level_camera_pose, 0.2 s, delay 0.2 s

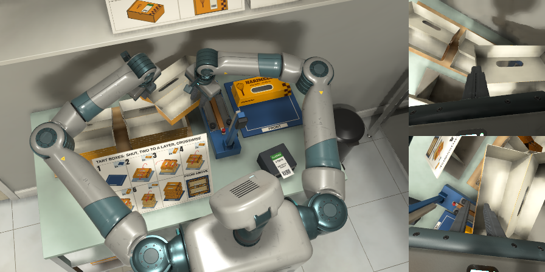R 18 1265 835, -10 99 10, -68 -14 72, 34. L -176 1233 836, -8 96 27, 63 -16 76, 0. Base. Camera 1578, 3 88 48, 100 -3 0
R504816459490599510432486572034 L456808459492596527563484576000 B500500500

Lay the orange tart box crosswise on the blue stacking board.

R505816459490599510432486572000 L456808459492596527563483576000
